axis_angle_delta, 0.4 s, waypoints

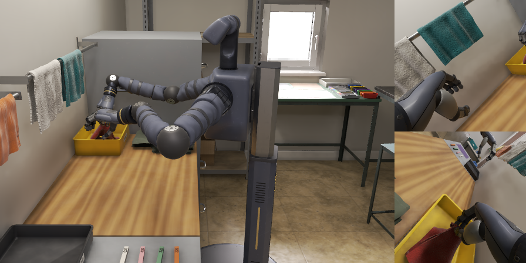R 667 -141 133, 19 10 -98, -25 97 5, 2, tips 16 41 123, 23 57 126, 4 58 125, -13 51 122, -28 53 109. L 500 264 242, 56 -7 -83, -82 10 -56, 44, tips 15 -17 124, 21 -76 125, 4 -77 126, -13 -77 122, -28 -79 109. Base. Camera -168 1533 731, 21 -92 -33, -98 -22 1

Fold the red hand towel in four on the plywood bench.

right position: 0.0 0.0 0.0; rotation: 0.54 -0.81 0.21 0.2; gripper: 0.0; thumb: 0.2 2.3 -1.0; index: -0.3 -1.6 -0.6; middle: 0.0 -0.7 -0.4; ring: 0.0 0.1 0.0; little: 0.0 0.1 0.0
left position: 0.0 0.0 0.0; gripper: 4.4; thumb: 0.0 0.0 0.0; index: 0.0 0.0 0.0; middle: 0.0 0.0 0.0; ring: 0.0 0.0 0.0; little: 0.0 0.0 0.0
